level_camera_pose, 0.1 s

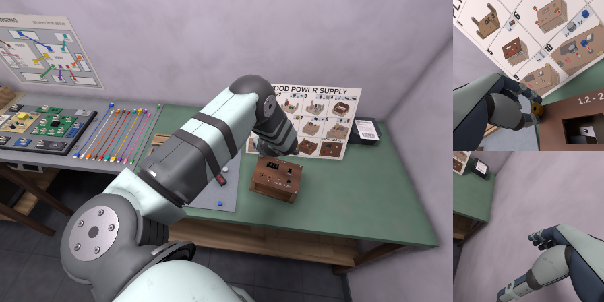R 520 215 -184, 0 100 0, 69 0 73, 81, tips 13 -10 103, 18 89 104, 3 90 105, -11 90 102. L 134 670 511, -2 100 3, 17 3 -98, 1, tips 4 -29 105, 24 -48 106, 6 -38 59, -9 -35 52. Base. Head 43 52. Camera 764, 0 79 62, 100 0 0
R630554204500600500569500573081t500500500i500500500m500500500r500500500 L534667378498600503517503402001t500500500i500500500m500500500r500500500 B500500500 E500500

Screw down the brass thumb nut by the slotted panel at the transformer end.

L534668378498600503517503402005t499504500i501497499r500500499
